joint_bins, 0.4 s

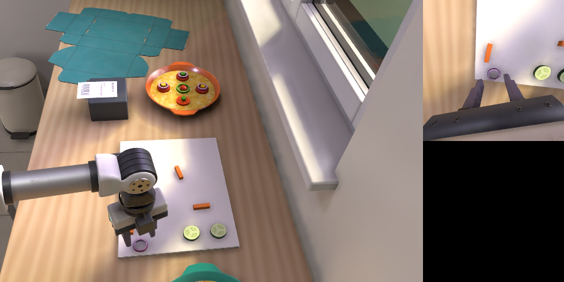R joints 76 97 -95 96 -84 85 -100, 710 -249 58, -1 0 -100, 87 49 -1, 45. Torso joints 591. Base. Camera 802 -685 815, 6 70 -71, 100 1 10

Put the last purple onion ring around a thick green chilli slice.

127 125 125 127 125 125 128 104 128 128 128 128
